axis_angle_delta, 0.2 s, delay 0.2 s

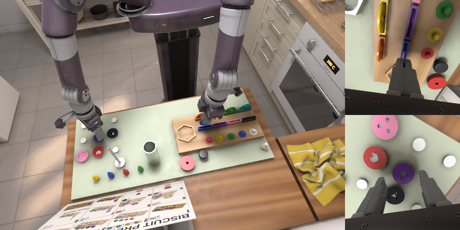R 391 -437 67, 8 -10 -99, -79 -61 0, 58. L 454 -11 102, 0 -15 -99, 100 -1 1, 2. Base. Camera 824 -169 776, -53 5 -85, 19 98 -6

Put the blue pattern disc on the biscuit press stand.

right position: 0.0 -0.2 -2.3
left position: 0.2 0.2 -1.9; rotation: 0.13 0.34 0.93 0.3; gripper: 0.0
base: 0.0 0.0 0.0
